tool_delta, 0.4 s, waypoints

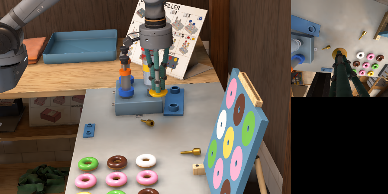R 13 597 1404, 1 100 0, 83 -1 -55, 14. Camera 764, -2 41 91, 100 4 0

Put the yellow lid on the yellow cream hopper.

R604415431501500500486
